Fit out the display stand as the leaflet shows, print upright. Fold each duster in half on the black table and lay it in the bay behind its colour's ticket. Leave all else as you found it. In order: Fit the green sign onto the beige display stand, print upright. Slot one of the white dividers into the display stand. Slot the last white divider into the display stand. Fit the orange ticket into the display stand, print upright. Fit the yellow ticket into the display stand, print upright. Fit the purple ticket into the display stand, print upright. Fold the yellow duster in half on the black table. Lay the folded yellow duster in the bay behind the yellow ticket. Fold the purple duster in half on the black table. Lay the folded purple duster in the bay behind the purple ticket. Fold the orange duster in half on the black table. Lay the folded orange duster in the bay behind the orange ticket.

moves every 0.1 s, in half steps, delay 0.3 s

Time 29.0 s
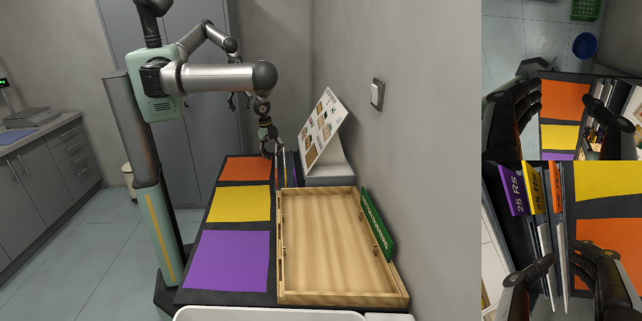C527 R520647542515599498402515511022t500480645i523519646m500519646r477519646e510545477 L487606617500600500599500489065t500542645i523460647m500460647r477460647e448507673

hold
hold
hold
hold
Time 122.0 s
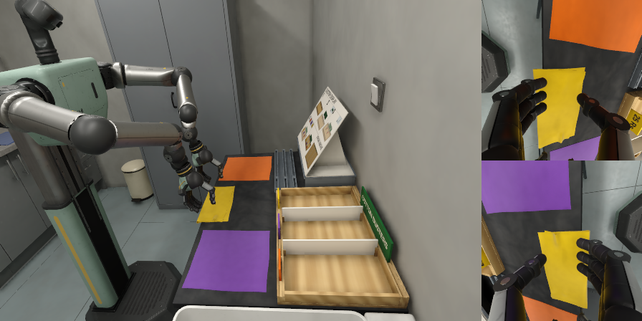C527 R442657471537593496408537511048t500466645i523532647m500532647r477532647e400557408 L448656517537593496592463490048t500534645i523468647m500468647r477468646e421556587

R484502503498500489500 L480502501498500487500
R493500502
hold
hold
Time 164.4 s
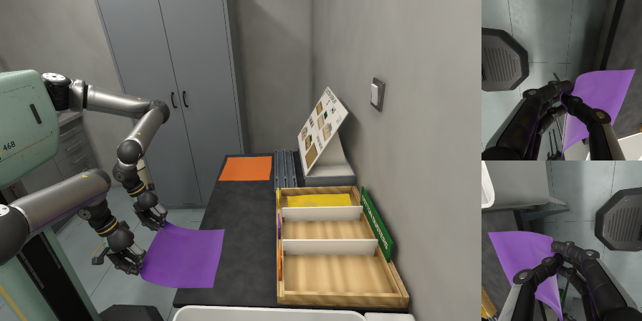C527 R401660402526596497404526511000t500494643i523493643m500508648r477496645e391567336 L406659448526597497596474490000t500508644i523506643m500494649r477504645e405575518

R560452492503500516500e519416494 L560454494503500514500e533414491
R578446490503500520500e519406501 L579446493504500518500e535394485
R596452488503498522500e517420511 L595452490503500522500e530394477
R607470486504498525500e516452525 L606470490503500527500e525408460
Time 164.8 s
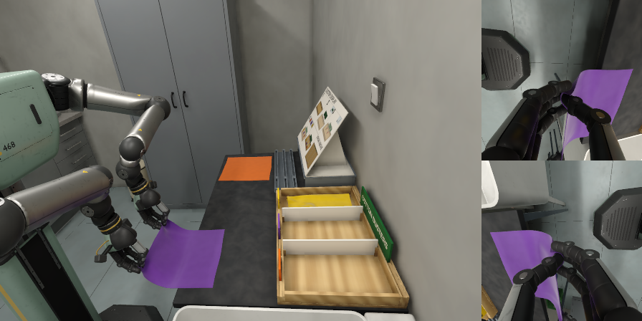C527 R406656401521598498403521511000t500494643i523493643m500508648r477496645e393556335 L411655448521598498597479490000t500508644i523506643m500494649r477504645e410564517

R607502488504500525500 L608502490504500525500e519456441
R602532488503500522500 L604530489503500522500e513500428
R589558490502500518500 L587556494502500518500
R574568491502500513500 L572568496502500513500
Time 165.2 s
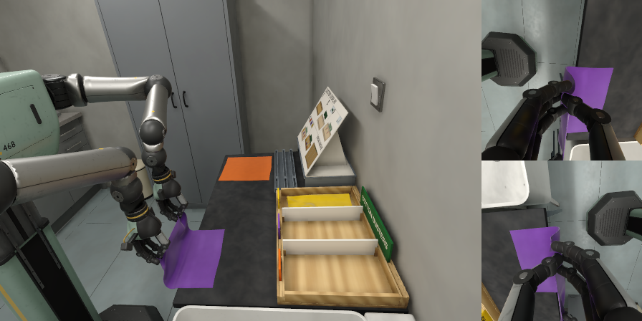C527 R426648399503600500401503511000t500494643i523493643m500508648r477496645e397546340 L431648445504600500599496489000t500507644i523506643m500494649r477504645e415548509

R551568493501500509500 L552566498501500509500
R541560494500498506500 L541558498500500506500
R534546493501498504500 L535542498501502504500
R530526494 L532524499
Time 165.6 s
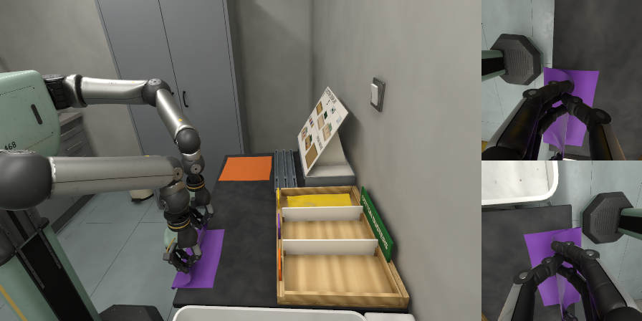C527 R443661397489599502401489511000t500494643i523493643m500508648r477496645e401554356 L448660443489599502599511490000t500507644i523506643m500494649r477504645e416555492

R518510496 L521508501
hold
L499498502
hold
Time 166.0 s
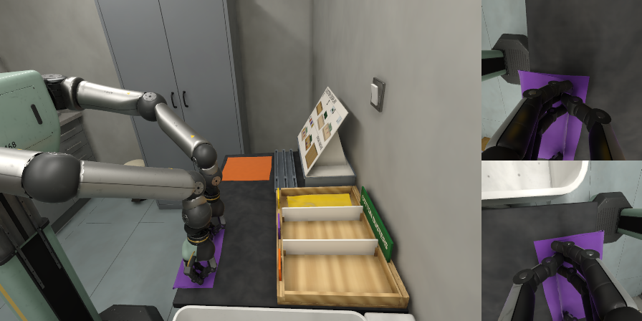C527 R451670396485599502402485511000t500494643i523493643m500508648r477496645e402560368 L455669442485599502598515489000t500507644i523506643m500494649r477504645e414561481

hold
Rt500504498i500507502m500494497r500503500 L499498502t500495497i500493502m500507496r500496501
R499496497499500497500t500488501i500516503m500509499r500520502 L499496502499500496500t500510500i500483503m500490498r500480502
R499496497499500496500t500475502i500529503m500518499r500532502 L500496500t500524501i500471503m500476499r500468502
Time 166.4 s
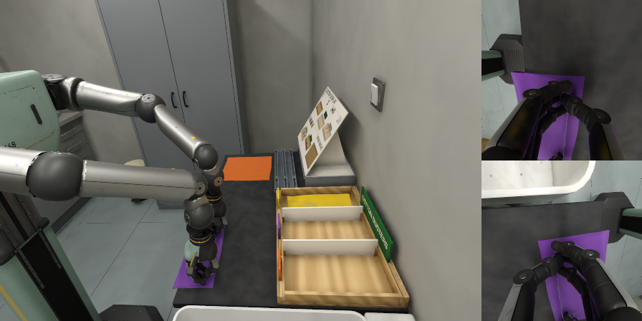C527 R451670397486599502402486510000t500494643i523493643m500508648r477496645e402560368 L456669442486599502598514489000t500507644i523506643m500494649r477504645e414561481

R500496500500500494500t500472502i500531502m500517499r500526501 L500496500499500496500t500527501i500470502m500480498r500474501
R502496501499500496500t500480501m500518500r500518500 L503496499500500494500t500519501m500482499r500481500
R505496498499500496500i500514500m500511500r500510500 L506496500i500487500m500491499r500490500
R506496500499500496500r500506500 L506496500499500496500
